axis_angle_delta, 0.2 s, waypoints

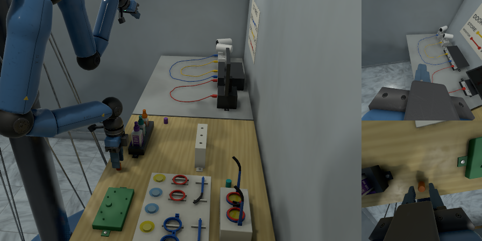R 203 -127 37, 0 -1 -100, -29 -96 1, 37. L 353 571 421, 49 65 -58, 80 -61 0, 0. Base. Camera 249 -1133 766, 16 85 -49, 98 -19 0

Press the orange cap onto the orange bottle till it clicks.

right position: 0.0 0.0 -1.1; rotation: 0.70 -0.71 0.05 0.1
left position: 0.0 0.0 0.0
base: 0.0 0.0 0.0
